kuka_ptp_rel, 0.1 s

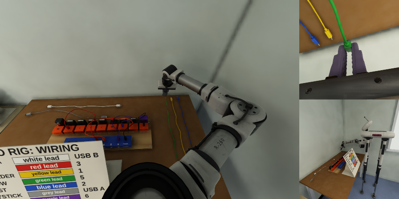R joints 61 93 -96 95 -101 67 -139, 844 -136 933, 36 -2 -93, 7 100 0, 11. Torso joints 685. Base. Camera 250 -3 1477, 69 -3 -72, -4 -100 0

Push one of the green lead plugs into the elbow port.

PTP_REL {A1 -1.67, A2 1.19, A3 0.43, A4 0.01, A5 3.25, A6 3.82, A7 2.12}
GRIP(0.0)
